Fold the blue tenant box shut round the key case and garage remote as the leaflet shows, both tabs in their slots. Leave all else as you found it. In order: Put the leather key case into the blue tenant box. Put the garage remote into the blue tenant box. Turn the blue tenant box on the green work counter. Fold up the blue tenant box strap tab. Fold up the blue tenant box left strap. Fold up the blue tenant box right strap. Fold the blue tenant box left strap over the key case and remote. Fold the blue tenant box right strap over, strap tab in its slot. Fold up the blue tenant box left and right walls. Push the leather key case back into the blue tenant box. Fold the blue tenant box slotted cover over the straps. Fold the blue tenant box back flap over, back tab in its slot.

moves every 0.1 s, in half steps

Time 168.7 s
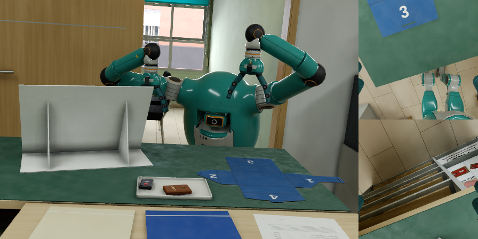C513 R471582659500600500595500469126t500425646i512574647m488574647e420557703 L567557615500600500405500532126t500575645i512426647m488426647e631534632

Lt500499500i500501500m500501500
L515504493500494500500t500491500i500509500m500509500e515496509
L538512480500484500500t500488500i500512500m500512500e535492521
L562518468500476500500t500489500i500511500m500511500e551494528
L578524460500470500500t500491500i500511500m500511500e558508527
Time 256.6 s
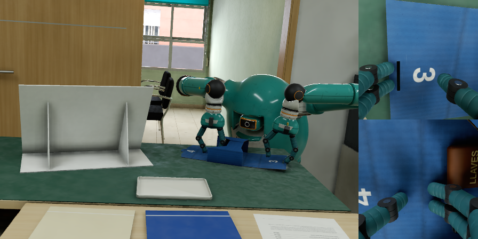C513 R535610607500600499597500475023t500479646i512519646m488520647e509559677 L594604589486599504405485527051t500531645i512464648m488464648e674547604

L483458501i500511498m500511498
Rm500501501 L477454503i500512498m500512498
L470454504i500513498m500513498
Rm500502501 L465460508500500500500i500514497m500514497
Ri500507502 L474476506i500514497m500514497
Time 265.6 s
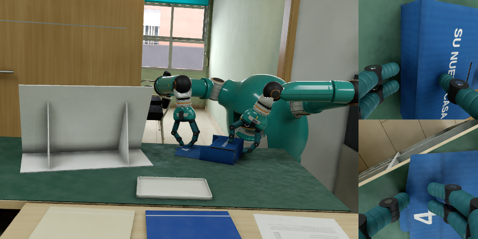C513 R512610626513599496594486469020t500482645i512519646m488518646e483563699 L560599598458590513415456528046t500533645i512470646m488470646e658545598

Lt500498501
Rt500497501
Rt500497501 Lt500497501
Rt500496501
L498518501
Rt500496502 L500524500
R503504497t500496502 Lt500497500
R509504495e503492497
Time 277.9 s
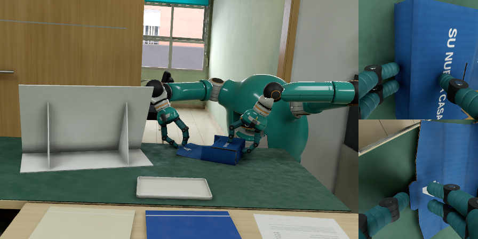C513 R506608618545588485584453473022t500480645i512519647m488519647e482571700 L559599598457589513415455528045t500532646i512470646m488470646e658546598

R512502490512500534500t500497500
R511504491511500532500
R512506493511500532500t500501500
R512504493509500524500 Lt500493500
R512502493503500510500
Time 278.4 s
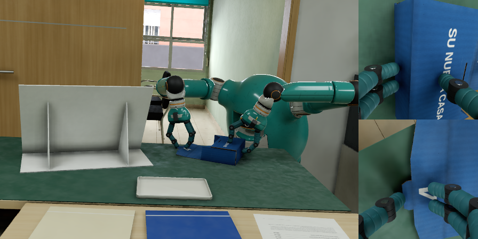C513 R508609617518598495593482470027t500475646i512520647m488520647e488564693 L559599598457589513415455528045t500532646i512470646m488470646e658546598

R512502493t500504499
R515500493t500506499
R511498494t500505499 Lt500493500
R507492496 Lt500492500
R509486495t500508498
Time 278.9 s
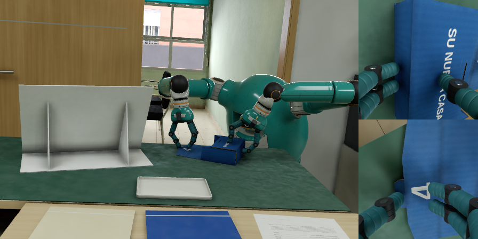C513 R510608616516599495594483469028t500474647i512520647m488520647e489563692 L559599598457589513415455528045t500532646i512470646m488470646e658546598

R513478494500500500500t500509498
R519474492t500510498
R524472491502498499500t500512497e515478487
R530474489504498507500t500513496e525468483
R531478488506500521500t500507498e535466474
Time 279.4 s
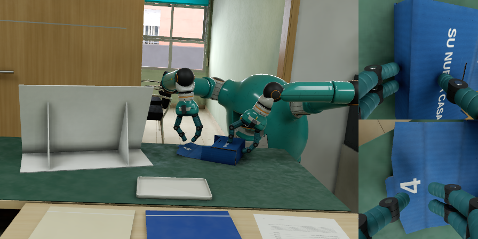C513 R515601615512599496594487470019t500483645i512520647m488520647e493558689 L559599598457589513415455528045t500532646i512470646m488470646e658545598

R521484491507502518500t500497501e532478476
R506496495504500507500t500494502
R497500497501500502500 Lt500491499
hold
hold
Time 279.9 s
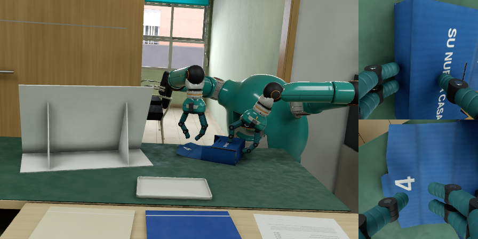C513 R518599614503600499595497469023t500479646i512520647m488520647e497555685 L559599598457589513415455528045t500532646i512470646m488470646e658546598

R490512516
R473528543499500498500
R466540551499500496500
R475542539
R488540520
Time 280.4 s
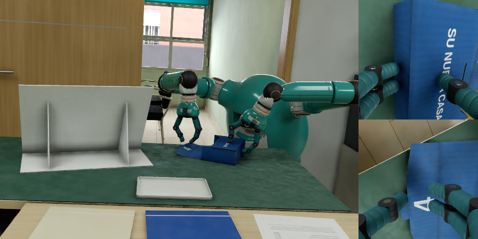C513 R512606623505600498595495469023t500479646i512520647m488520647e487560694 L559599598457589513415455528045t500532645i512470646m488470646e658546598

R497532505501500502500
R503522497500500500500
R511512494498500491500
R513506494498500488500i500502500
R515504493498500491500m500501500 Lt500491499
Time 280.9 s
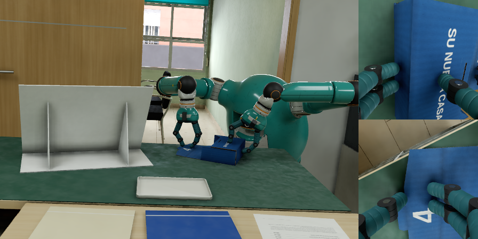C513 R514610624509600497595491469024t500478646i512519647m488519647e486563696 L559599598457589513415455528045t500532645i512470646m488470646e658546598

R516506492498500491500
R516508492 Lt500491500
R512508493499500496500t500503499
R511508494499498496500t500505499
R508500494t500507499
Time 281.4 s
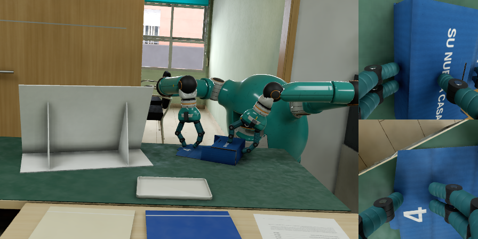C513 R517609623512599496594487469030t500473646i512520647m488520647e486564695 L559599598457589513415455528045t500531646i512470646m488470646e658546598

R508490494499498493500t500509498
R512476493t500511498e503482500
R518470490t500513497e507476496
R527472488501500504500t500514497e519478482
R531478488505500516500t500516496
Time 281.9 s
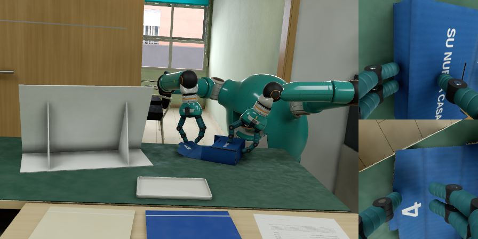C513 R518604622512599496594488468031t500472647i512520647m488520647e488559694 L559599598457589513415455528044t500531646i512470646m488470646e658545598

R530488489505498519500t500517495
R519498492t500518495 Lt500493499
Rt500518494 Lt500492499
Rt500517495
Rt500516495
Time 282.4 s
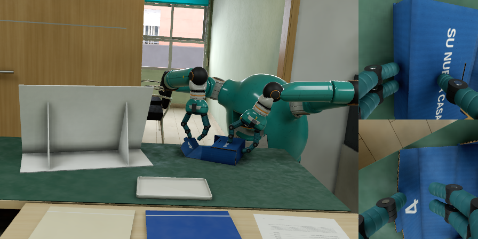C513 R520601622502600499595498468025t500478645i512520647m488520647e492556690 L559599598457589513415455528044t500531645i512470646m488470646e658545598

Lt500493500
Rt500514496
R506512495t500505499i500496500m500495500
R490510500500498490500t500503499i500497499m500497499
R472508507496500483500t500508497i500491497m500491497
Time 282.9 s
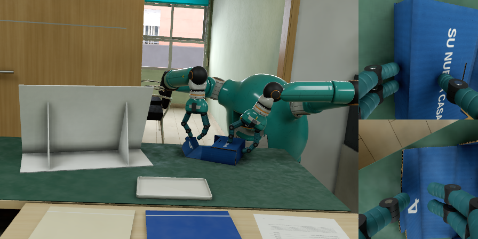C513 R520600622504600499595496469019t500481645i512518647m488518647e491556691 L559599598457589513415455528045t500532646i512470646m488470646e658545598

R453502512493500475500t500515494i500488495m500488495
R443498516492500471500t500511496i500490497m500490497
R448506506489500468500t500508498i500493498m500493498
R457516494488500466500t500492505i500505503m500505503
R465522485488500466500t500489506i500508504m500508504
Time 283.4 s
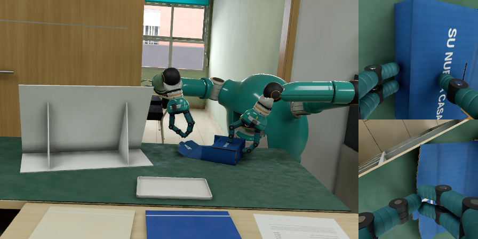C513 R508602624530595490590468470000t500494641i512508643m488507643e481564702 L559599598457589513415455528045t500532645i512470646m488470646e658545598

R472526479489498468500
R479530474490500469500
R488530473493500472500
R504522479495500484500 Lt500491500
R515512487498500494500
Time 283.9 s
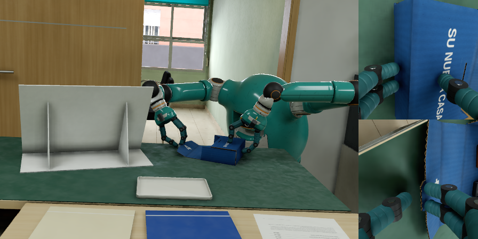C513 R505608618553583483579444474014t500484646i512515647m488515647e481573701 L559599598457589513415455528045t500532645i512470646m488470646e658545598

R519508492501500502500e502496496
R516506492501500504500
R509502492
Lt500491499
hold
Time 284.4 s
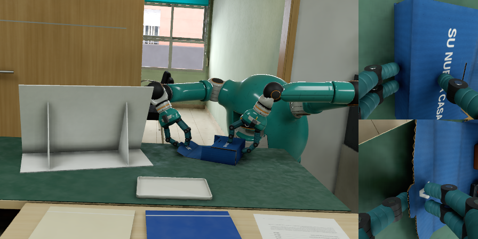C513 R509609617552584483580445474014t500484646i512515647m488515647e482573700 L559599598457589513416455528045t500532646i512470646m488470646e658546598

hold
R502504499506500513500
R505506496510500528500
R506506495512500534500
R505506496512500534500
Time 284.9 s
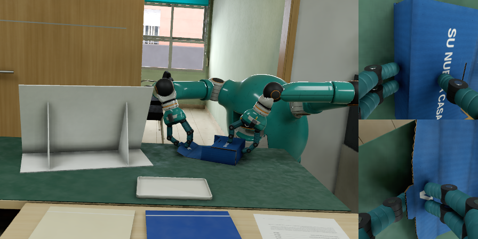C513 R509609617534593489589464471013t500485645i512515647m488515647e484569697 L559599598457589513415455528045t500532645i512470646m488470646e658546598

R505506496512500534500
R503508497512500534500
R502512496512500534500
R502514496512502534500i500499500
R502514496510502528500
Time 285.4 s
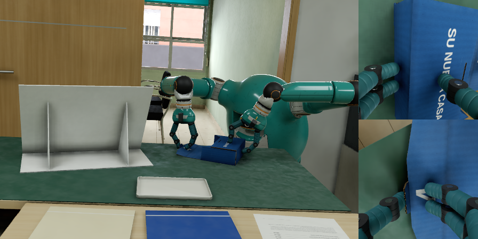C513 R510610617504600498595495469019t500479647i512515646m488515646e491562690 L559599598457589513415455528045t500532645i512470646m488470646e658546598

R503514495506500521500t500505498
R506512495t500507498
R511510494500500500500t500507498i500499501e505494496
R512508493499500493500t500507497e502500499
R512506493498500488500t500507497i500502502e498504501
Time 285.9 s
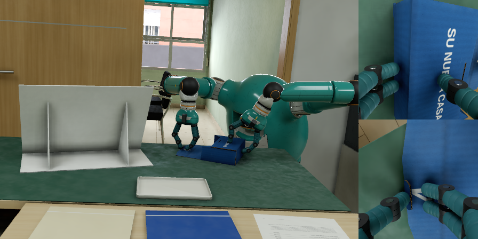C513 R511610616501600500595499468013t500481646i512511646m488512646e493560688 L559599598457589513415455528044t500531645i512470646m488470646e658545598

R511506494t500507497i500504502e498506501
Rt500507497m500503501
Rt500507498i500505502
hold
Rt500503498i500511501m500507501
R499506498501498502500t500501498i500513501m500509501 Lt500492500
R491506502501498504500i500513501m500509501
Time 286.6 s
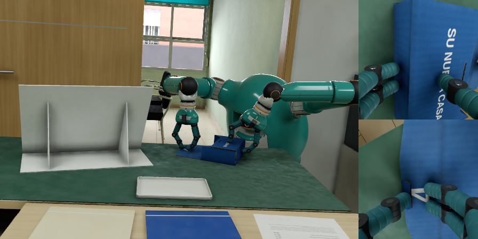C513 R511610616502600499595498469017t500483645i512517646m488517646e493560688 L559599598457589513415455528045t500532645i512470646m488470646e658545598

R489506509t500499499i500510501m500508501
R492508519502500499500t500498500i500507501
R501508530502500496500
R509508536499500493500t500498501i500502500m500501500
R512506527498500491500t500503500i500495499m500495499
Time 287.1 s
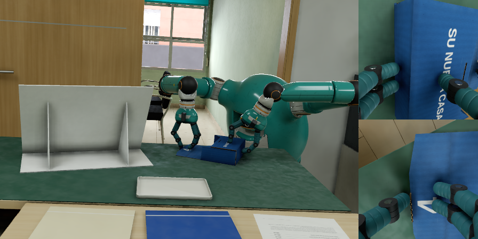C513 R511610622503600499595497469026t500481644i512526647m488524647e488561694 L559599598457589513416455528045t500532646i512470646m488470646e658545598

R514506514498500488500t500508497i500490497m500490497 Lt500491499
R517504502498500488500t500514495i500486496m500486496 Lt500491499
R515504496497500490500t500510496m500490497
R516502492498498491500t500493503i500502502m500505502
R521502491498498491500t500492503i500506503m500508503
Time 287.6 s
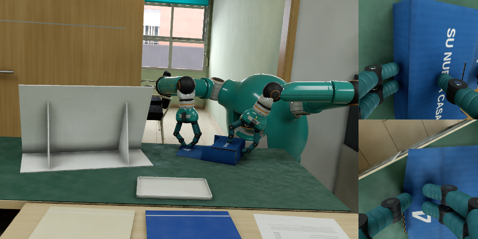C513 R514610624510599496594489469013t500483644i512513644m488512644e485563696 L559599598457589513415455528044t500531645i512470646m488470646e658545598

R521504491t500493502 Lt500492500
R513506494
R509500495501500494500t500502500
R506490495499500493500t500505499
R509478495t500507499
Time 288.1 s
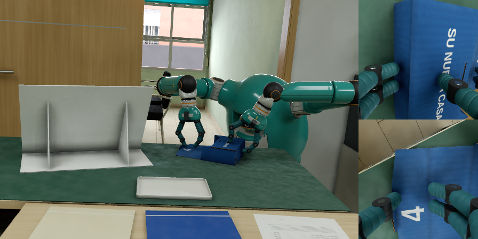C513 R517609623514599496594486469031t500471647i512520646m488519646e486563695 L559599598457589513415455528045t500532645i512470646m488470646e658545598

R515468493t500509498
R524470491504498507500t500511498
R530478489505498516500t500513497
R524490491504500512500t500514497 Lt500492500
R513500494501500504500t500515496
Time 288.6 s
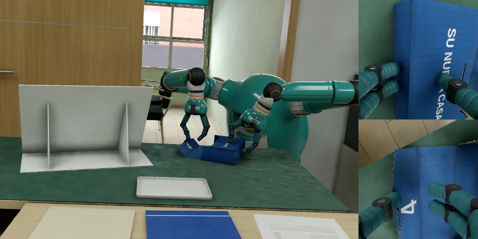C513 R521601622505600498595495468030t500472647i512520646m488519646e491557691 L559599598457589513415455528045t500532646i512470646m488470646e658545598

Rt500516496
Rt500516496
R507508496t500516496
Rt500516495
hold
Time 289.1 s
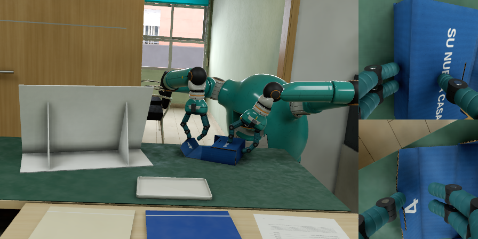C513 R520601622503600498595496468025t500477646i512520646m488519646e491557691 L559599598457589513415455528044t500531646i512470646m488470646e658545598

R505510496499498493500t500513495i500502500m500503500
R487512503499498486500t500512496e481506518
R469516510495500478500i500502500m500502500e463516538
R462520520492500471500t500508498
R465524526489498465500t500503499
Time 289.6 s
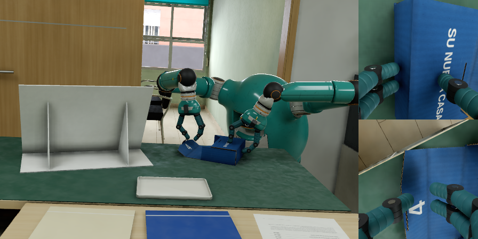C513 R515603624517598495594483469017t500488642i512522646m488522647e485560698 L559599598457589513416455528045t500532646i512470646m488470646e658545598

R472526526488500463500t500493502
R485526520488500466500t500490503
R501520507493500475500t500490503
R513514497497500487500
R522508489 Lt500492499
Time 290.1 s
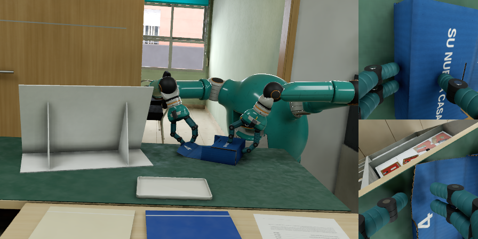C513 R514608628540591487586457472026t500478645i512522646m488522647e477570708 L559599598457589513416455528045t500532646i512470646m488470646e658545598

R528502487501500504500
R531496488502500509500
R531488488503500510500
R527470488505500509500
R527454488505500509500
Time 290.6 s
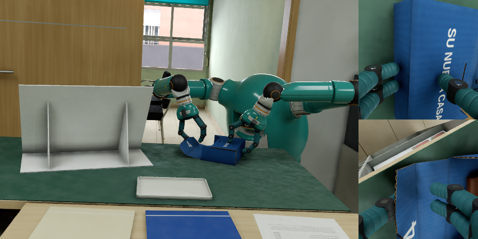C513 R522605626534593489589464471029t500476646i512522646m488522647e481567702 L559599598457589513415455528045t500532645i512470646m488470646e658545598

R531448488504500507500
R537450485502500506500e526458471
R544456482
R553464480t500503499 Lt500492500
R553476480497500497500
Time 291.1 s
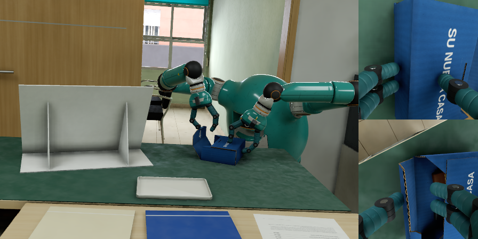C513 R533592622530595490590469470029t500475646i512522646m488522647e488557694 L559599598457589513415455528045t500532645i512470646m488470646e658546598

R552486481498500494500
R547492482497500490500t500503499
R544500482496500485500t500503499
R534512485495500481500
R524518488494500479500 Lt500491500
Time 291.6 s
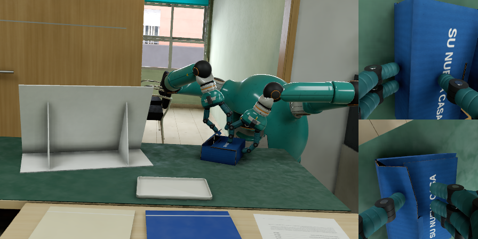C513 R546590618540591487586458471029t500476645i512522646m488522647e492560690 L559599598457589513415455528045t500532645i512470646m488470646e658546598

R512514493t500504499
Rt500503500
hold
hold
Rt500500501
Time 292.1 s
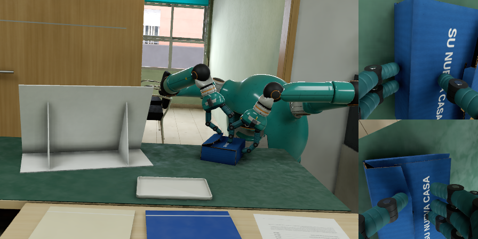C513 R547591617544589485584453472025t500480645i512522646m488522647e491562690 L559599598457589513415455528045t500532646i512470646m488470646e658546598

Rt500499501 L503526500
Rt500498501 L501520502
L501514502
Rt500497501 L503510500
L506508501
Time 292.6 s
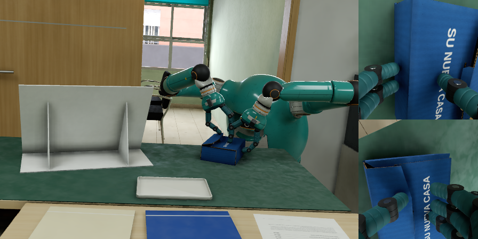C513 R547591617544588485584453472025t500480645i512522646m488522647e491562690 L559599598458590513415456528044t500531646i512470646m488470646e658545598

Rt500496501 L512508498t500492499
L516508495
Rt500495501 L516510495t500493498
R499504498 L515510496t500494498
Rt500495501 Lt500495498
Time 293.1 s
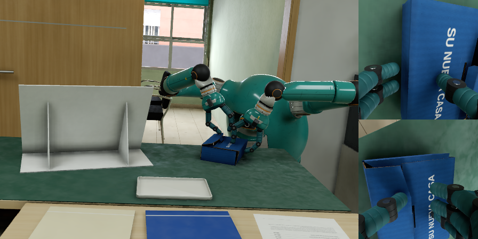C513 R548591617545588485584453473026t500478645i512522646m488522647e491562690 L562599597459590513414457528044t500531646i512470646m488470646e659545599

hold
Rt500495501
L504508499t500494499
L504506499
R499506498500500497500 L504502499
L504498499
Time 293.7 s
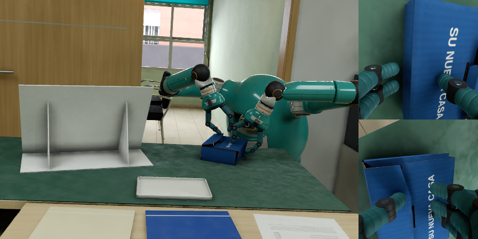C513 R548591617545588485584452473028t500476645i512522646m488522647e491563690 L562599597460591513414458529044t500531645i512470646m488470646e660545599

R500506500499500498500 L502496499
R500506500499500498500 L502494499t500497499
hold
Lt500503500
Rt500497501 Lt500505501
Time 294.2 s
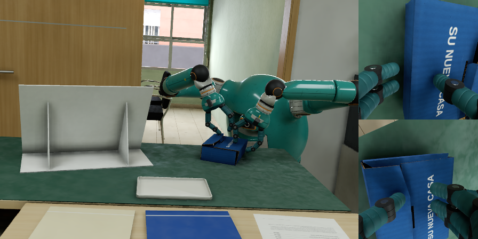C513 R548591617546587485583451473028t500476645i512522646m488522647e490563690 L562598597461591513414459529040t500527644i512470646m488470646e660545599

hold
Lt500503501
Rt500498501
L500500500
hold
L500500500
hold
L500500500
hold
R502504499 L496500501
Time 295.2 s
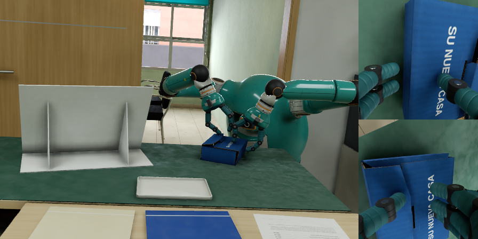C513 R548592617546587485583451473028t500477645i512522646m488522647e490563690 L562598597461591513414458529044t500531646i512470646m488470646e660545599

R502502499 L491500502
L490500503
L491500502
Rt500499501 L494502502
L494502502
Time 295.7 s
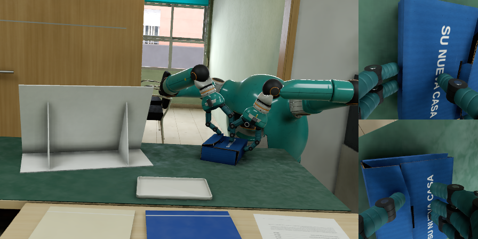C513 R548591617546587485583451473029t500476646i512522646m488522647e491563690 L560598598461591513414458529044t500531646i512470646m488470646e658545598

L494502502
L496500501
L496500501
L494500502
Rt500499500
